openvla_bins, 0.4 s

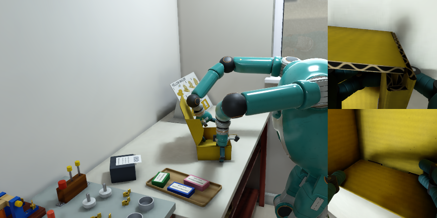R 272 136 1630, 50 76 41, -86 48 17, 106, tips 0 -63 145, 12 59 147, -12 61 147. L 278 251 1436, 0 95 33, -7 32 -94, 3, tips 0 14 127, 12 -6 125, -12 -6 127. Base. Camera 693, -7 -95 -30

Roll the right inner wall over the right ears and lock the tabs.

127 118 127 131 126 103 190 128 131 128 128 126 128 128 125 128 128 128 128 128 128 128 0 128 128 128 128 128 128 128 128 128 128 128 128
